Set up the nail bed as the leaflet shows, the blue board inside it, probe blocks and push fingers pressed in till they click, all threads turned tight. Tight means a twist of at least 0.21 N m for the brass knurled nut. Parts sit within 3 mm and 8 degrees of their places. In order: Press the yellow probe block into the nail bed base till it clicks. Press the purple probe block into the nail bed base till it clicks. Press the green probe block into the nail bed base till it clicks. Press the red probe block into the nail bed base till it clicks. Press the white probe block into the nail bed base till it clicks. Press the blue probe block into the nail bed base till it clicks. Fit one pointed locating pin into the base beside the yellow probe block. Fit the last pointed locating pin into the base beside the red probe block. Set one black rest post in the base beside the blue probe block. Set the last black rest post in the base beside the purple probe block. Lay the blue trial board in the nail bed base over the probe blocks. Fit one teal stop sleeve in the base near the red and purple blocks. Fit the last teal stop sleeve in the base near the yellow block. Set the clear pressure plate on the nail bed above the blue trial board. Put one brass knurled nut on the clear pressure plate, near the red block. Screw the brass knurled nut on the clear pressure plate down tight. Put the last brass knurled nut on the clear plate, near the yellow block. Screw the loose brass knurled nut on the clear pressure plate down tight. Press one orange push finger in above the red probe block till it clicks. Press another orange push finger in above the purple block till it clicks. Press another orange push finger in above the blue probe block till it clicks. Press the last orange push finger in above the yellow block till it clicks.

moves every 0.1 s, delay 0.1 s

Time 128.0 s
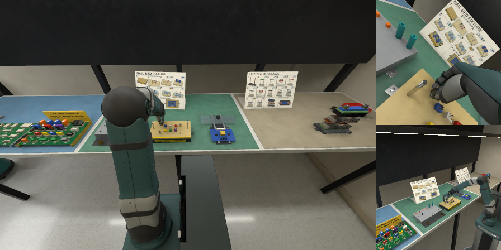C543 R452640411500600500492500600006t515536625i521558626m504557625e463538310 E408543

Rt501509497m500497499
Rt500506499i499496499m500498500
Rt500505499i499497500
Rt500502500i500499500m500499500
Rt500499500i501501500m500501500
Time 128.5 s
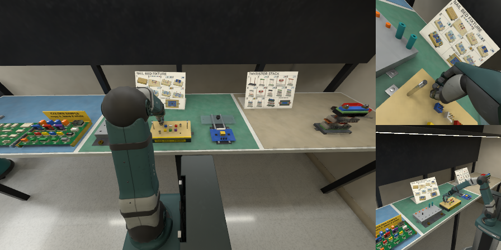C543 R452640412500600500492500600007t515535625i521558626m504557626e463538310 E408543

Rt500497499i500503499m500504499
Rt500495499i500505499m500506499
Rt500492500i500508500m500509500
Rt500494500i500506500m500506500
Rt500497500
R500498500
